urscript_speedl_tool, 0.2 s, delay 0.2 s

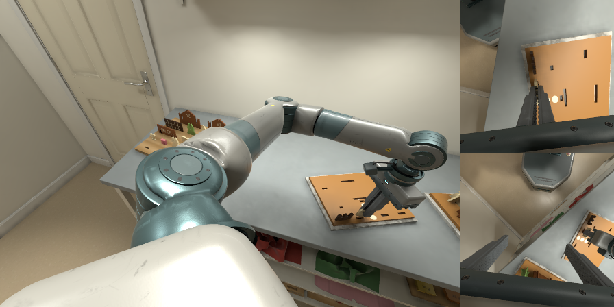R 517 305 87, 0 100 0, -36 0 93, 128. L 428 540 310, 1 100 0, -10 0 99, 5. Base. Head 69 43. Camera 605, 0 68 73, 100 0 0

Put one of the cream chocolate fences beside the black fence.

speedl(in_tool([0.000, 0.000, 0.000, 0.00, 0.00, 0.00]), a=5) # right
rq_move(0) # right
speedl(in_tool([-0.001, 0.002, 0.003, 0.00, 0.00, 0.00]), a=5) # left
rq_move(255) # left
set_base([0.000, 0.000, 0.00])
set_head([0.00, 0.00])
